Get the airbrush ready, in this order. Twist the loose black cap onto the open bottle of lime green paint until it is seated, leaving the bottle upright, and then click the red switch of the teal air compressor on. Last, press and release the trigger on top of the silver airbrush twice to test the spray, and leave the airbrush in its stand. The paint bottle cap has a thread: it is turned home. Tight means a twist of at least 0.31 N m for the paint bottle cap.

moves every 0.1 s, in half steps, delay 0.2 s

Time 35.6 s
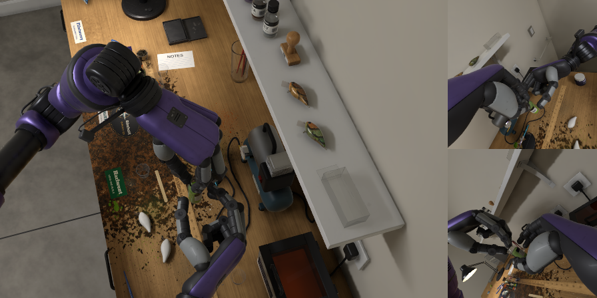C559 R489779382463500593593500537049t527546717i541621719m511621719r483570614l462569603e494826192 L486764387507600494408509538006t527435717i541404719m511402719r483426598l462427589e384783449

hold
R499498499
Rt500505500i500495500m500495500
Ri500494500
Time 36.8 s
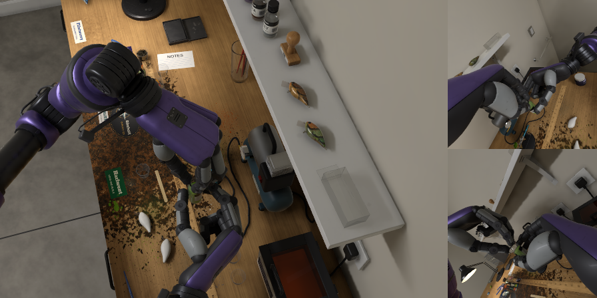C559 R488779385464500593593500536031t526551718i542608721m511608720r483570616l463569604e493826194 L486764387507600494408509538006t527435717i541404719m511402719r483426598l462427589e384783449

Rt502525494i498487496m500491496r500500495l501500495
Rt503532491i497483495m500487495r500500495
Rr500500495l502501496
Rm499487495r500501495l501501496
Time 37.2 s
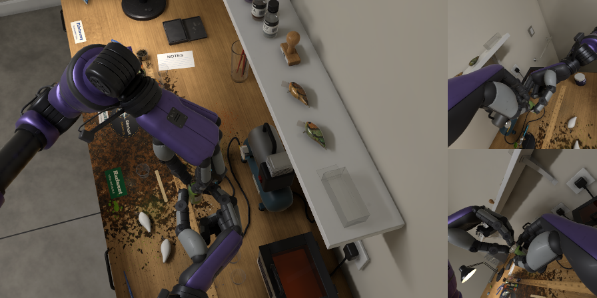C559 R488779385464500593593500536028t526553717i542607720m511607719r483570612l463569601e493826194 L486764387507600494408509538006t527435717i541404719m511402719r483426598l462427589e384783449

Ri497483494r500501495l501501496
Rr500501495l500501496
Rr499501495l500501496
hold
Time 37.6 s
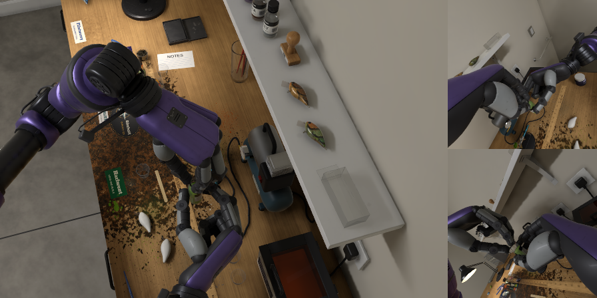C559 R487779385464500593593500536026t527554717i541607720m511606719r483571605l463570595e493826194 L486764387508600494408509538006t527435717i541404719m511402719r483426598l462427589e384783449

Rr499501495l500501496
L497498500
Rr500502497l500501497 L499498501
hold
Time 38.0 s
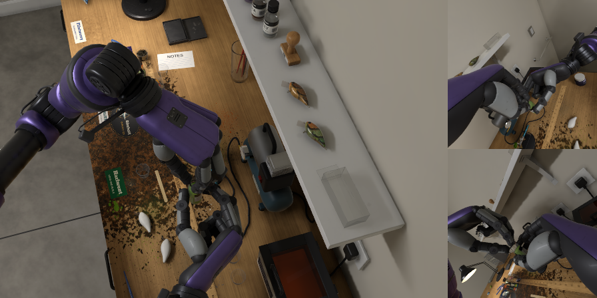C559 R487779385464500593593500536026t526554717i541607720m511606719r482572601l462571591e493826194 L486764387508600494408509538006t527435717i541404719m511402719r483426598l462427589e384783449

Rr500503499l500501499
hold
hold
Lt501492498i499503499m499504498
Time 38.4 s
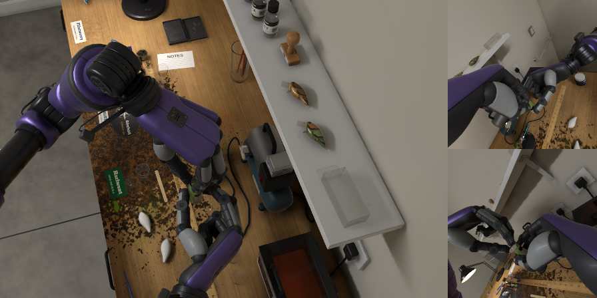C559 R488779385464500593593500536026t527554717i541607720m511606719r483574598l461573589e493826194 L486764387507600494408509538006t527435717i541404719m511402719r483426598l462427589e384783449

Lt500499500i500501500m500501500l500500501
Lt500502500i500498500m500498500l500500501
Lt500502500i500497500m500497500l501500500
Lt500503500i500496500m500496500l501500500
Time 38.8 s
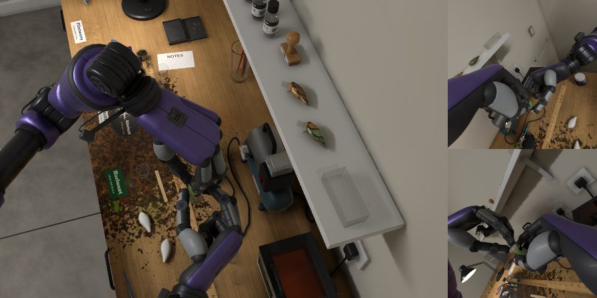C559 R488779385464500593593500536026t526554717i541607720m511606719r483574598l461573589e493826194 L486764387508600494408509538008t527436718i542403719m511402719r483426598l461427589e384783449

Lt500504500i500493500m500495500r500501503l501501503
Lt500504500i500493500r500505506l502505505
Lt500502500i500495500r500503510l500502507
Li500499500r500501506l502504506
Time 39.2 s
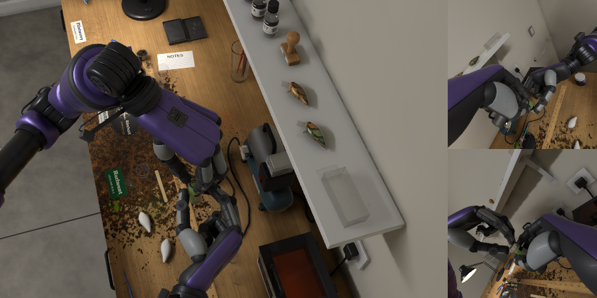C559 R487779385464500593593500536026t526554717i541606720m511606719r483574598l461573589e493826194 L486764387508600494408509538017t527440718i542397719m511396719r483426600l461427591e384783449

Lr500501504l501501509
L496484499t500508500i500492500m500491500r500500504
L497460500t500511500i500489500m500489500e517464502
L497456519500492500500i500491500r500500504l500500503e494450513
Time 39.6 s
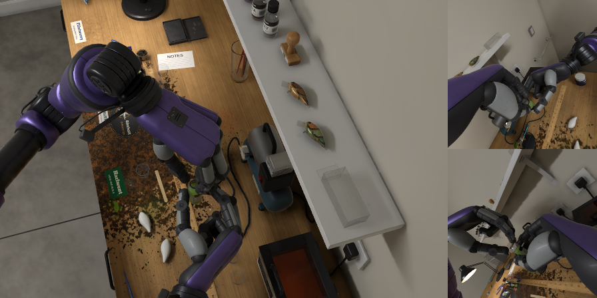C559 R487779385464500593593500536026t526554717i541606720m511606719r483574598l461573589e493826194 L486764387507600494408509538021t527442718i542394719m511395719r483430608l463432600e384783449

L492478550500480500500r500500504
L490514577500470500500t500501500
L492542592500464500500r499500503
L492556595500464500500
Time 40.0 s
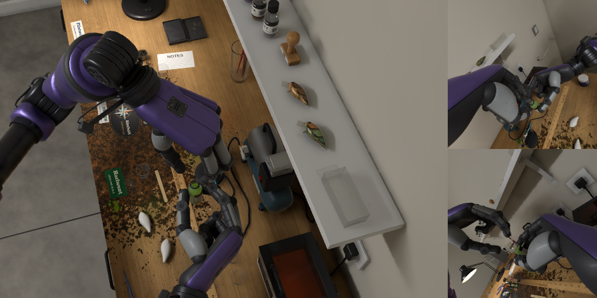C559 R487779384464500593593500536026t526554717i541606720m511606719r483575598l461573589e493826194 L485758394507600495405508529042t526452718i542384719m511384719r483430614l462432604e377775453

L489560593501464501500
L490560594503464503500
L492560595503462503500
L492562595503462503500
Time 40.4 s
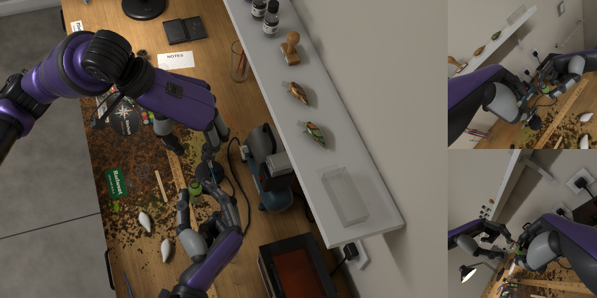C559 R487779385464500593593500536026t526554717i541606720m511606719r483575598l461573589e493826194 L484771414506600497400507502042t526452718i542384719m511384719r482430616l462432605e358776456

L489560595504464504500
L489560595504464504500
L490560594504462501500
L490562594504462501500e496524496
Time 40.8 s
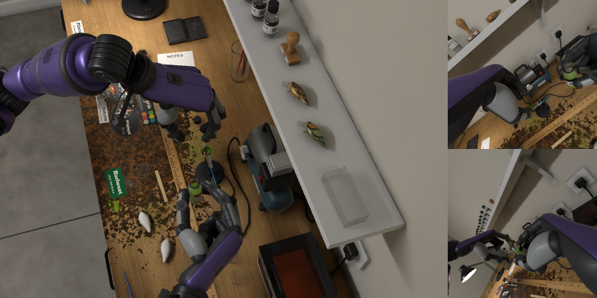C559 R487779385464500593593500536026t526554717i541606720m511606719r483575598l461573589e493826194 L483784435504600498403503475042t526452718i542384719m511384719r482430616l462432605e345775457

L489562595503464503500e511534494
L490562594503464503500e520534493
L492562595503464503500e524530495
L492564592504464504500e528530496
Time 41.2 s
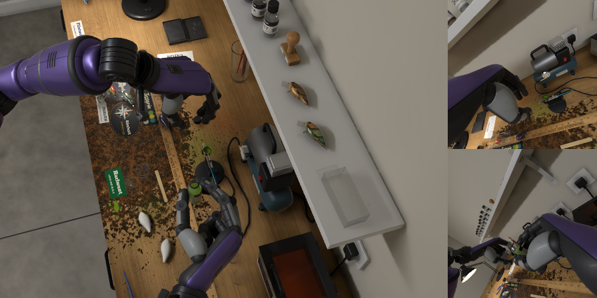C559 R487779385464500593593500536026t526554717i541606720m511606719r483575598l461573589e493826194 L482797455503600498414501450042t526452718i542384719m511384719r482430616l462432605e338776457

L493568588503466503500
L499574567504474501500
L505578537504486501500
L506572514
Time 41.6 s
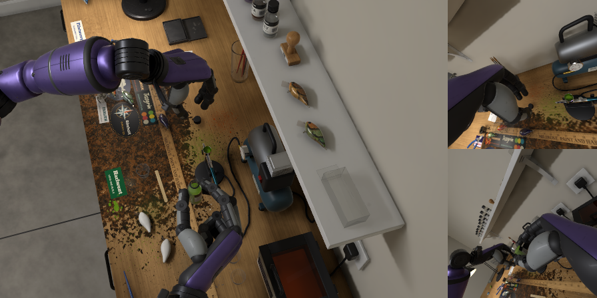C559 R488779385464500593593500536026t526554717i541606720m511606719r483575598l461573589e493826194 L481811475501600497429499430042t526452718i542384719m511384719r482430616l462432605e338779456

L503562503
L497542500
R496498499
hold
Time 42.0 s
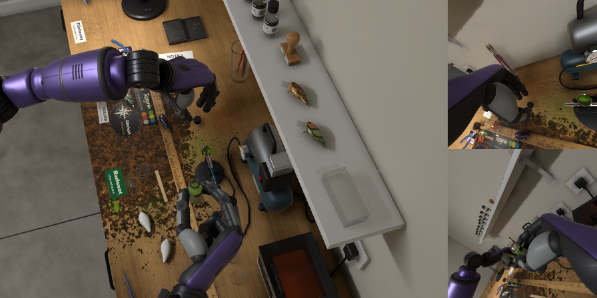C559 R488779385464500593593500536026t526554717i541606720m511606719r483575598l461573589e493826194 L482826478499600499432499427042t526452718i542384719m511384719r482430616l462432605e337782456

hold
L497500500
hold
hold
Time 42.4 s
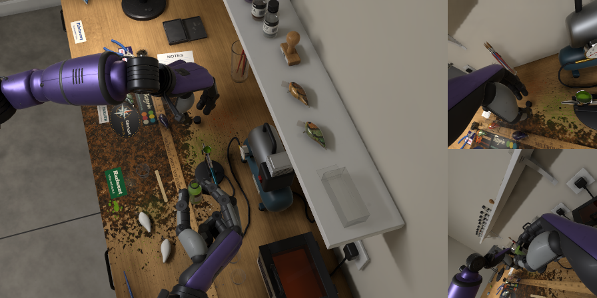C559 R487779385464500593593500536026t526554717i541606720m511606719r483575598l461573589e493826194 L482826478500600500432500427042t526452718i542384719m511384719r482430616l462432605e337782456

hold
L494500500
hold
hold
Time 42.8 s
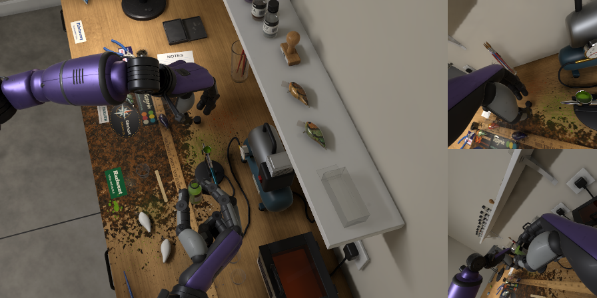C559 R487779385464500593593500536026t526554717i541606720m511606719r483575598l461573589e493827194 L482827478500600500432500427042t526452718i542384719m511384719r482430616l462432605e337782456

hold
hold
L496502502
L497506503
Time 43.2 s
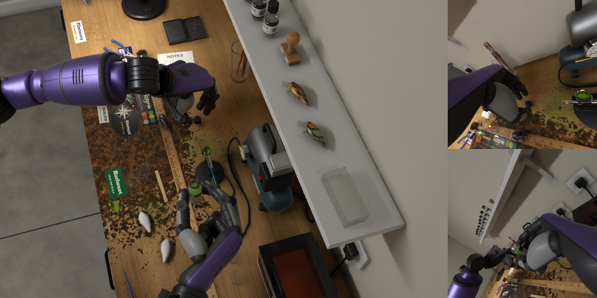C559 R487779385464500593593500536026t526554717i541606720m511606719r483575598l461573589e493827194 L482827478500600500432500427042t526452718i542384719m511384719r482430616l462432605e336782456

L497510503
Ri498485495r499501499 L496510504
L494510503
L494508503
